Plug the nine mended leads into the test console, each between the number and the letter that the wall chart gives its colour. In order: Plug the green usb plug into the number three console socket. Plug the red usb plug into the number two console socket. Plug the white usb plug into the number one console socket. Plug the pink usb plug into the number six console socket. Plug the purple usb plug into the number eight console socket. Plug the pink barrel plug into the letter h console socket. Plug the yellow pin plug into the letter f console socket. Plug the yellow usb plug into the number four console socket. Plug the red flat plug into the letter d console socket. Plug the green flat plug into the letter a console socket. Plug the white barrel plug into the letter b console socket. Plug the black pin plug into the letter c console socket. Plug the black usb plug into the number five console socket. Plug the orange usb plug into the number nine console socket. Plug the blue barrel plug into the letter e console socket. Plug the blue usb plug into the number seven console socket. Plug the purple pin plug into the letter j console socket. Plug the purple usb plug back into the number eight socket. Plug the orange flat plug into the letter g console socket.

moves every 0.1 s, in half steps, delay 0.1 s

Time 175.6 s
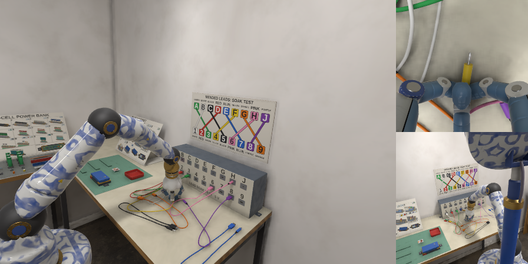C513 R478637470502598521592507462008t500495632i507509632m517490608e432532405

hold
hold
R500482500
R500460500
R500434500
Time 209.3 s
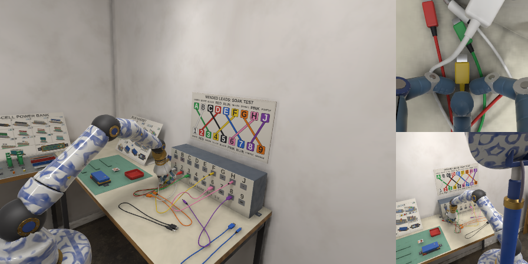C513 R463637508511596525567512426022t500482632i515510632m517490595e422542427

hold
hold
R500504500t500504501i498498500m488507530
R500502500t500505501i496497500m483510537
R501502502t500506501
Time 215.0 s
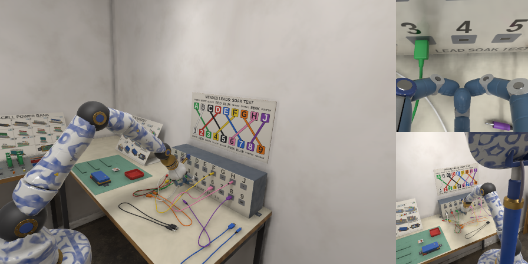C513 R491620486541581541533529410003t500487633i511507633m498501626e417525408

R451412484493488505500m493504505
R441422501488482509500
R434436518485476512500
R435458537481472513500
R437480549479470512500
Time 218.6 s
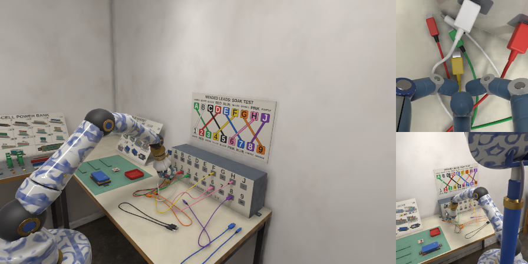C513 R464631507515594530563515423015t500487632i511507633m518490595e420537423

R500528500e512510504
R499520498
R500514500
R498508505
R499506509
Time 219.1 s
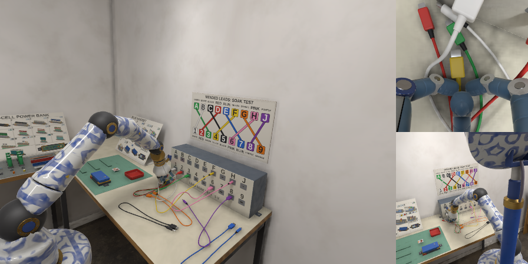C513 R463636507515594531563515423015t500487632i511507633m518490595e421539425

R497504510
R497502510
R498502507
R499506503
R500506500
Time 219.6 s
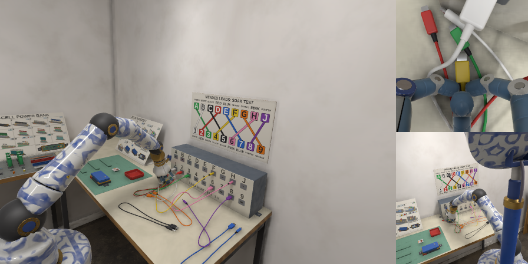C513 R463637509515594531563515423015t500488632i511507632m518490595e421540426

hold
hold
R501502502t500502501i498498500m487507531
Rt500504501i496497500m482510538
R501502502
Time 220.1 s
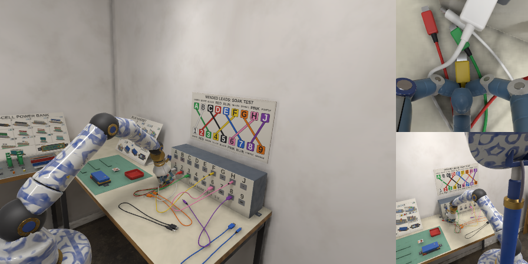C513 R463637509515594531563515423007t500489632i510506633m510494619e421540426

R503502501t500504501i496497500
R503504503t500504498i495496496m495503507
Rt500508494i490492491m499500503
Rt500511491i486490487m503498499
R503504501
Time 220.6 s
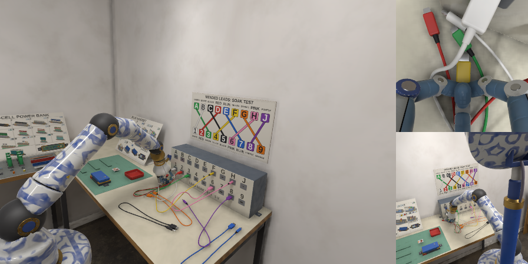C513 R463637510515594531563515424004t500491633i507506633m510495623e421540426

Rt500509493i489491490m499499502
Rt500506496i493493494m496502506
Rt500505497i495494496m505497493
Rm505496492
hold
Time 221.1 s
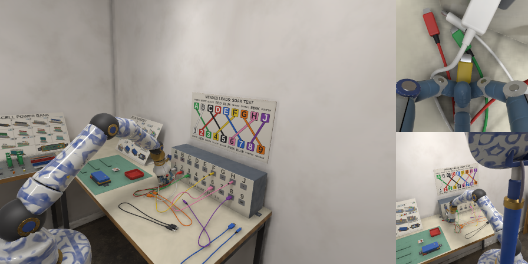C513 R463637510515594531563515424006t500491633i506506633m514492618e421540426

Rm505497491
Rm504498492
hold
Rm501499495
Rm501500496
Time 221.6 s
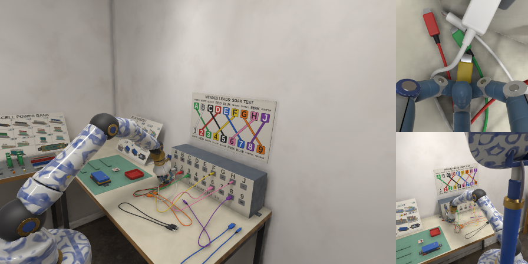C513 R463637510515594531563515424010t500491633i506506633m519489608e421540426

hold
hold
R501496485
R498484473
R497456474
R497430482
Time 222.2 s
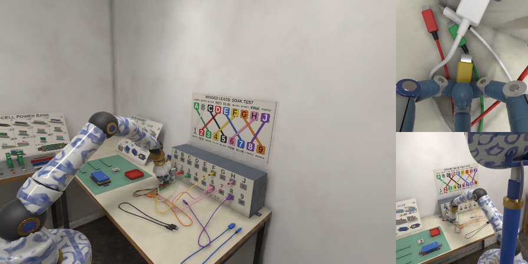C513 R463635506515594531563515423010t500491633i506506633m519489605e420536422

R499414485
R500406487500502500500
R499404481502504499500
R502406471506504498500
R516420458509508497500
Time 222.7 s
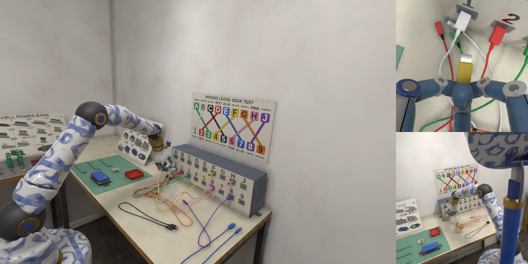C513 R463611502517593532561516423010t500491633i506506633m519489605e414526412

R533438445514512497500
R553462435517516494500
R565486433519518493500
R571514444518518491500
R574536458516516492500
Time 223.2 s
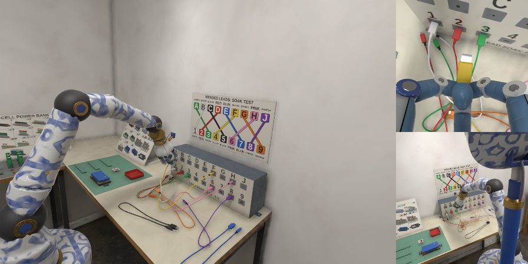C513 R475600487526586543552525418010t500491633i506506633m519489605e412519399

R565558480511512494500
R557574498507510495500
R546584515505506496500
R538584522
R529570521
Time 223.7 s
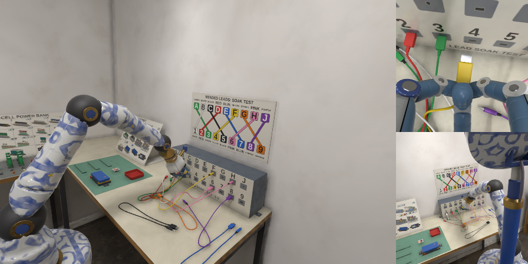C513 R491617485534581547546529416010t500491633i506506633m519489605e423526405

R521552516501502497500
R512534510
R507522508
R504514505
R503508503
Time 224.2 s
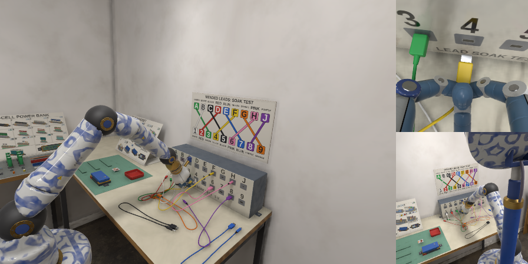C513 R495629488535581547545529416010t500491633i506506633m519489605e428532409

hold
hold
hold
R505502507
R509504512
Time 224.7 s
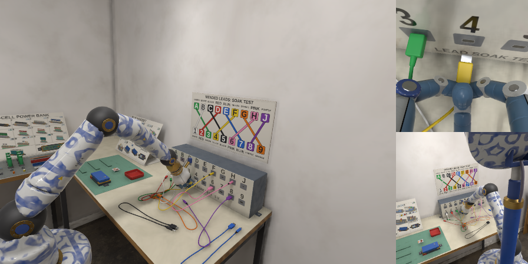C513 R496629489536581547545529416010t500491633i506506633m519489605e429532410

R509504512
R505500509
R505498507
R506498504
R505496502
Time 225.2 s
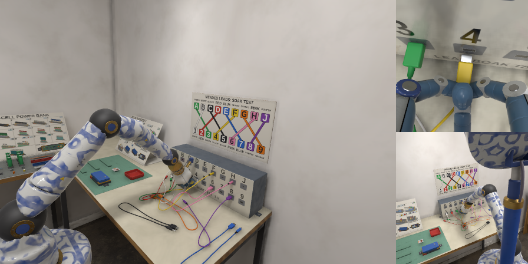C513 R498630491535581547545529416010t500491633i506506633m519489605e430534412

R504492505502500499500
R504490505m499500497
R506488504
R506486504500500500500t500503498m499500497e506500493
R506486504i497493497m500500496e504500494
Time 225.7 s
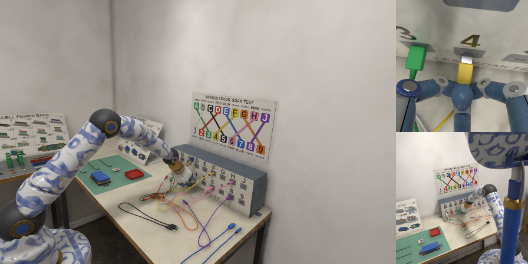C513 R498628491535581547546529416009t500492633i505507632m519489602e430534411

R508486504498500501500m500500496
R508484505m500500496
R507486502
R507484502
Rt500503498m499500497
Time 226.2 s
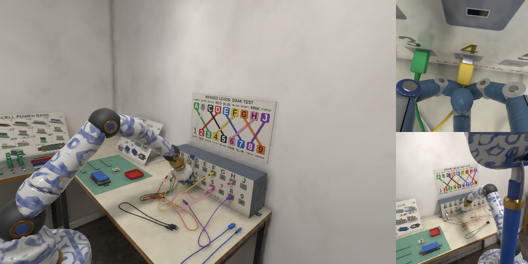C513 R498625491534582546546529416009t500491633i504507632m518489597e429533410

R508494504500502500500m499500498
hold
hold
R514496503
R519494506t500502499
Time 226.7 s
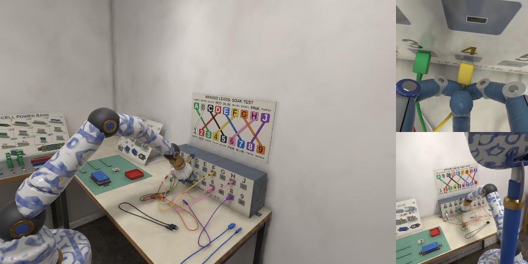C513 R498625492534582546545528416009t500491633i504507631m518489595e429533411

R522494509
R525496510
R521498509
R521494509502502499500
R521496509t500501500
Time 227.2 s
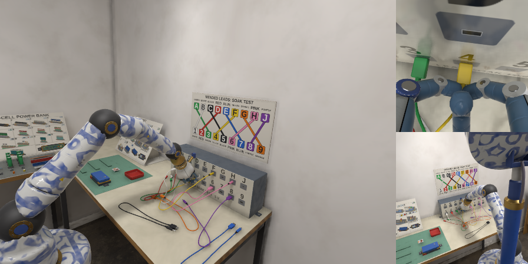C513 R499624492533582546546528416009t500491633i505506631m518489595e430534411

hold
R514498503
R508498499
hold
hold
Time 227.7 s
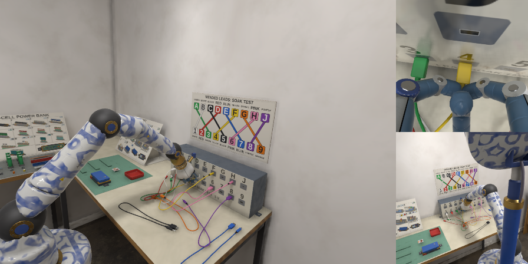C513 R499624492534582546546529416009t500490633i505506632m518489595e430534411

Rt500493500i506504505
Rt500494500i508504505
R507498502t500494500i509503505
Rt500493501i511500505
Rt500492502i512499505
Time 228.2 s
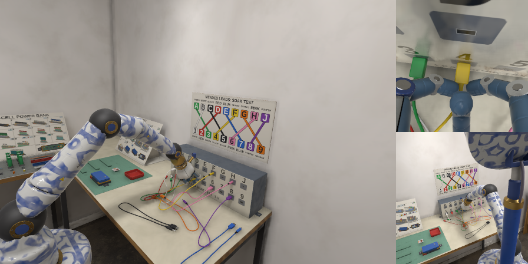C513 R500624492534582546545529416018t500486631i513509637m518489595e430534411

Rt500491503i512499504
R505500502500500500500t500489505i506503503
Rt500487507i500504503
Rt500485508i497504502
Rt500493505i496501502
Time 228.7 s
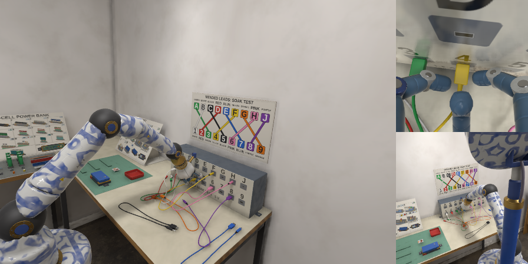C513 R500624492534582546545529416033t500471637i521512642m518489595e430534411

R500498500t500503501
Rt500507499i497499501
Rt500504499i502501502m499501504
R493494492t500499494i513507495m474516535
R480486480t500503495i509505489m470518537
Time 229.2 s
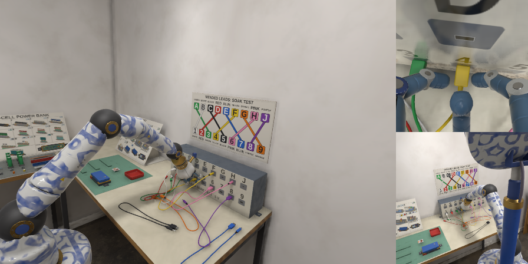C513 R500623492534582546545529416029t500474637i522513644m514491604e430533410

R467468470t500509496i505503489
R458448467498496501500t500504499i497498494
R448434468495494504500t500504500i493496498
R443424474493492505500t500506500i490494500
R434426490491488505500i489494499
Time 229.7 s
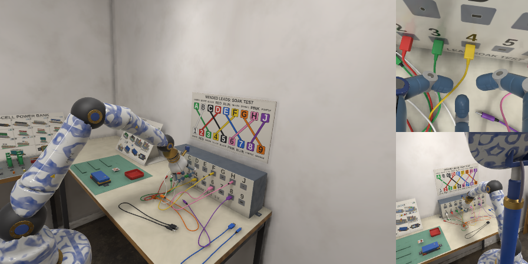C513 R488609484532583546548527417022t500481633i521512633m488507633e419523401

R426436513488484507500t500503498i497498498m503498498
R420454536484478508500t500507495i492495493m510494493
R418474556482474509500t500501500i497498500m499500500
R423494567479474508500t500502499i495497498m502499498
R427510572479474508500t500497503i502501504m494503504
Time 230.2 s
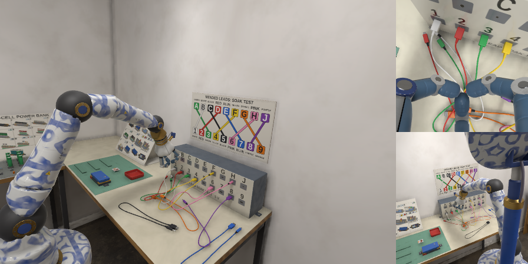C513 R467599494518591538562519424008t500488631i512507630m491505630e413522404

R437532566483476506500i501500502
R453560556487480505500
R472570540493486503500i500500501e521536545
R488564526496494501500e519528529
R498546511498498501500
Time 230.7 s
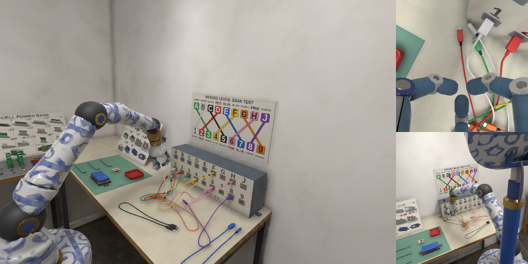C513 R456614506510595530573513432013t500486633i513507633m487507633e417531417

R498532507500498500500
R499518503
R500508500
hold
hold
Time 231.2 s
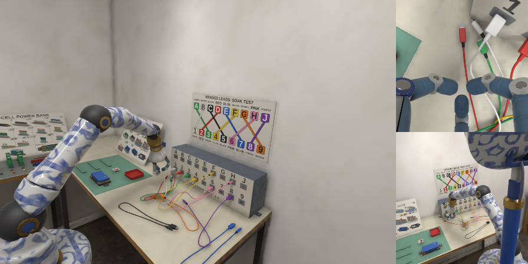C513 R456618507510595530573513433013t500486633i513507633m487507633e418532419

R500498500m502499501
Rm508496501
Rm512493490
Rm512493490
Rm512493489
Rm510494488
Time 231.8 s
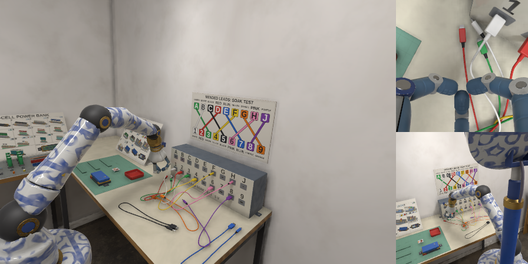C513 R456618507510595530573513433004t500485633i513507633m499500625e418532419

Rm510495487
Rm509495487
Rm508496486
Rm507496486
Rm506497486
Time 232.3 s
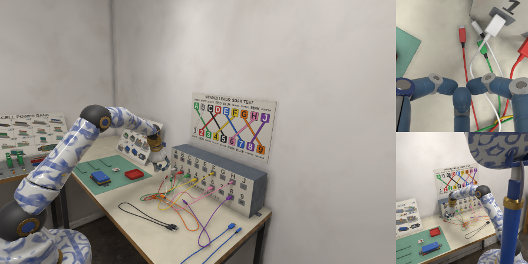C513 R456618507510595530573513433014t500486633i513507633m513493607e418532419

hold
hold
R503504480496492500500
R507510457492484501500
R510512447490482502500
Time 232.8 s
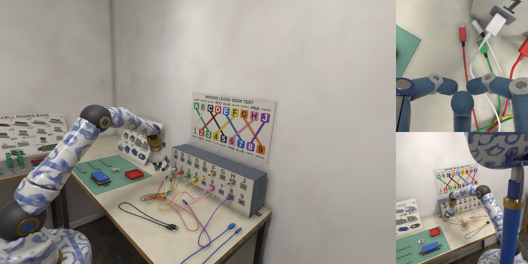C513 R457619505509596528576512436017t500486633i513507633m518490595e419531417

R509516450492484501500
R506530470494490502500
R502546489
R500554500498498501500
R500552500
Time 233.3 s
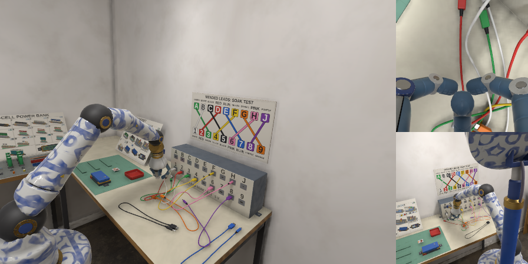C513 R458627496505597524582510443017t500486633i513507633m518490595e422532416

R500542500
R500532500
R499522498
R497514499
R490506502
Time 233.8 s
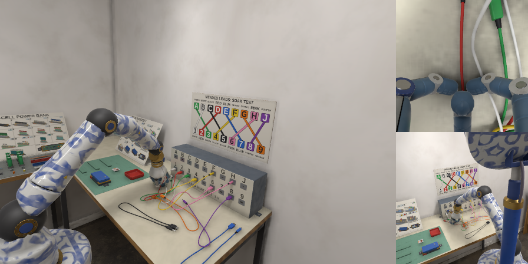C513 R458637496505597523582510443017t500486633i513507633m518490595e423535418

R478500504500502500500
R462498508500508500500
R450500510500516500500
R445500512500522500500
R445500512500526500500
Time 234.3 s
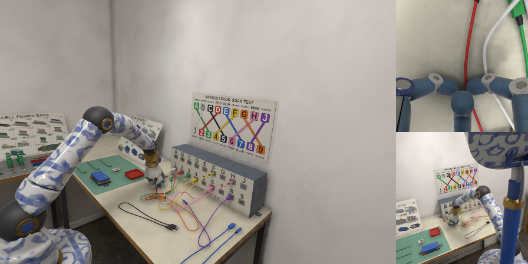C513 R449637498507597523577510437017t500486633i513507633m518490595e416533420

R447500511500528500500
R455500510500526500500
R472500506500516500500
R490498502
R500486500
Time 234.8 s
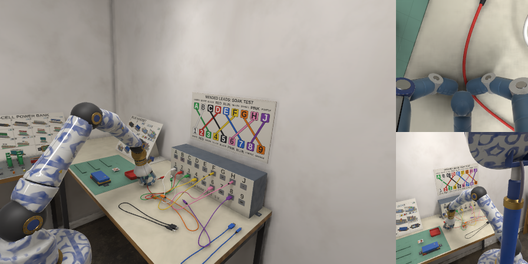C513 R439637500511597522563510423017t500486633i513507633m518490595e408531423

R501474502
R511462513498504501500
R523458528496508501500e512512510
R531466544494510502500
R533476548496508501500
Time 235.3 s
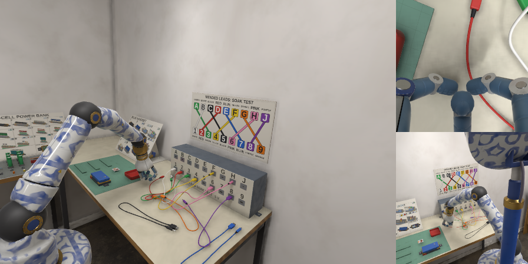C513 R442629504512597519560509420017t500486633i513507633m518490595e410533425

R522488530498504501500
R508494510
hold
hold
R505504509504504499500
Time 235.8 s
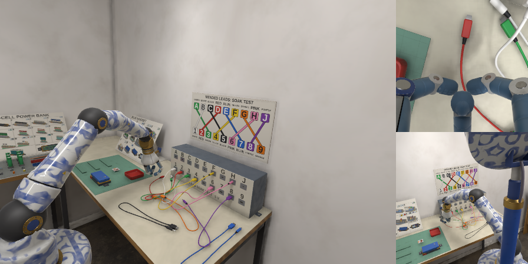C513 R445626509511598518557508418017t500486633i513507633m518490595e411536428

R511508517507506497500
R514512527509508495500
R516514532512510493500
R514514531512510493500
R513510523511508494500
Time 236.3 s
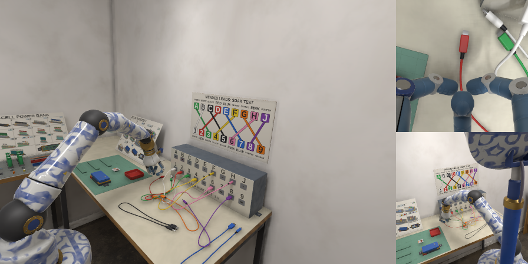C513 R449629516516596524552512415017t500486633i513507633m518490595e410539431

R510506515507506495500
R506504511505504496500
R502502506
R501500502
hold
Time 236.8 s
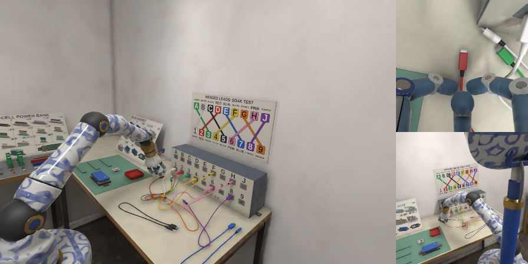C513 R451631519521594527549514414017t500486633i513507633m518490595e410540432

hold
R502512506493510505500
R504524511488518509500
R503530509492512507500
R501524504
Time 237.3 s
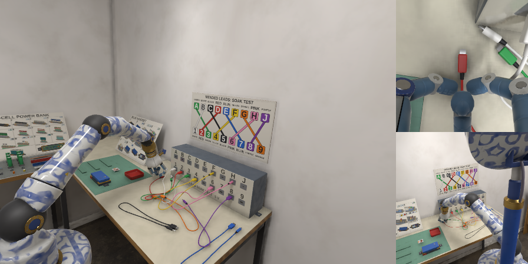C513 R451634521519596521542512410017t500486633i513507633m518490595e411546437

R501514502500500500500
R502506506
R505502507
R505500507
R503504503
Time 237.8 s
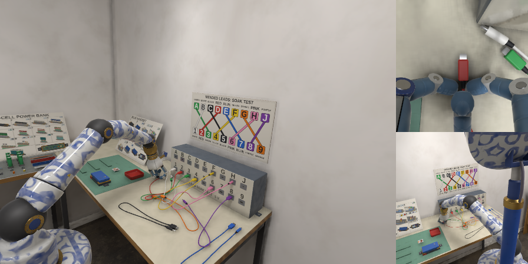C513 R452637522519596521541512410017t500486633i512508633m518490595e411549438

R503506501
hold
hold
Rt500503500i498498500m490505526
R501502502t500505500i496497500m482510537
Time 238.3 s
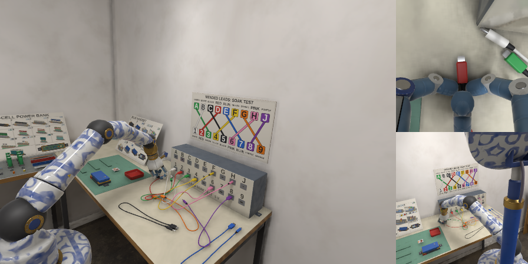C513 R452637522519596521541512410017t500486632i512508632m518490596e411549439

R503500501
R503500503t500505500i496497500
Rt500505500i496496500
Rt500506499i496495499
Rt500507499i495494499
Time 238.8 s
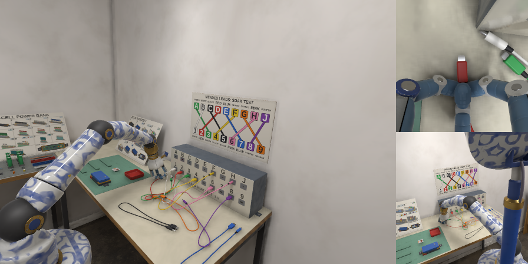C513 R453637523519596521541512410004t500491634i508508634m508497624e412549439

R501506502t500503498i498496498m492503508
Rt500507495i493493494m496500505
Rt500510492i488489489m500498501
Rt500513490i485488486m503496498
Rm505495492
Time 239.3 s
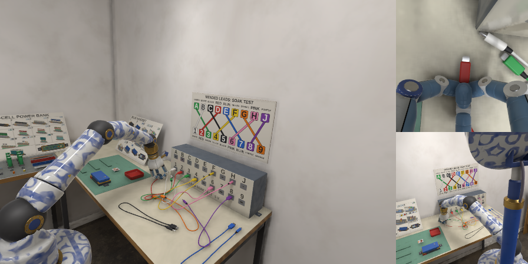C513 R453637523519596521541512410002t500492634i506507634m509496624e412550439

Rm505495492
Ri490490490m505496491
Rt500508493i491489491m505497491
Rt500508494m505497492
Ri492489492m503498493
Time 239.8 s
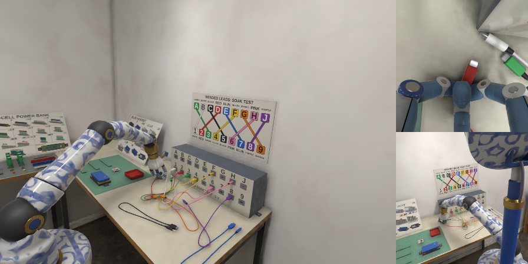C513 R453637523519596521541512410007t500494633i504508632m517490611e412550439

Rm501499495
Ri494492495m500500496
hold
hold
R499486498
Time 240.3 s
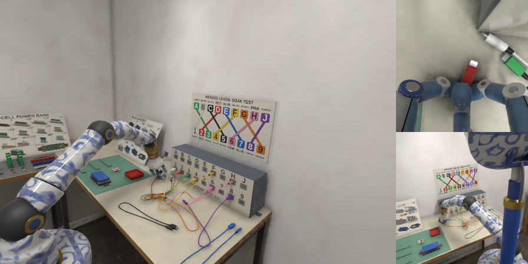C513 R453637523519596521541512410008t500494633i504508633m519489605e412550439

R499464498
R500436500
R499420498
R497410486
R494406472502498499500
